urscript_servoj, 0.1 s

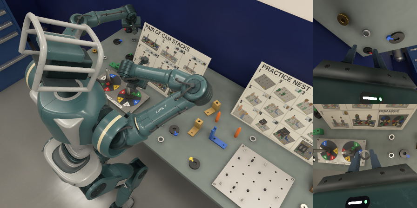R joints 126 31 -100 138 -88 74 94, 325 -59 186, 42 11 -90, 24 -97 -1, 29. L joints 98 27 -116 46 87 -68 -114, 688 362 83, 31 31 -90, -70 71 1, 47. Torso joints 329. Base. Camera -177 -595 1038, 44 39 -81, 66 -76 0
servoj([2.2055, 0.5422, -1.7386, 2.4144, -1.5384, 1.2925, 1.6402]) # right
rq_move(189) # right
servoj([1.7145, 0.4762, -2.0191, 0.7974, 1.5125, -1.1895, -1.9855]) # left
rq_move(146) # left
set_torso([0.329])
set_base([0.000, 0.000, 0.0000])

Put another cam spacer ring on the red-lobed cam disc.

servoj([2.1922, 0.4860, -1.7402, 2.3911, -1.5545, 1.2881, 1.6748]) # right
rq_move(213) # right
servoj([1.6857, 0.4687, -2.0154, 0.7814, 1.5056, -1.1674, -1.9865]) # left
set_base([0.000, 0.000, -0.0006])
